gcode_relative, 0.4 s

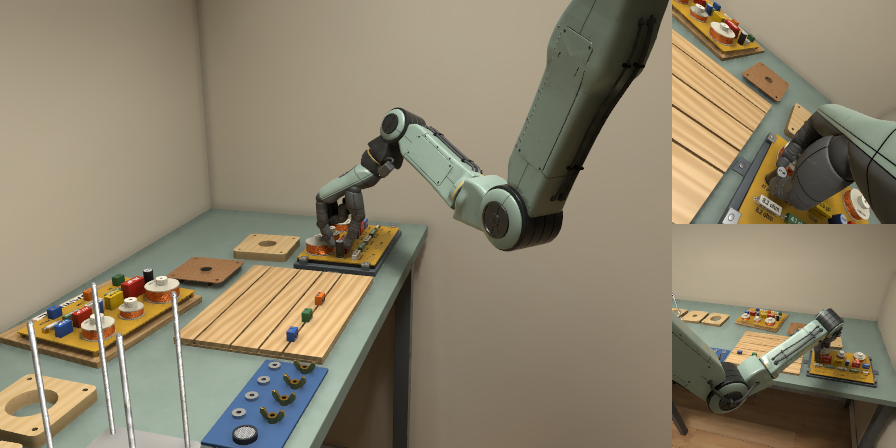R 579 -266 60, 1 -1 -100, 99 13 0, 4, tips 20 40 148, 22 72 150, 8 54 76, -13 52 67. Camera 57 906 503, 39 -87 -30, -91 -41 -1

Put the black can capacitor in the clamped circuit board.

G91 G1 X0.0 Y0.0 Z-2.2 A0.0 B0.0 C0.0 S0.0
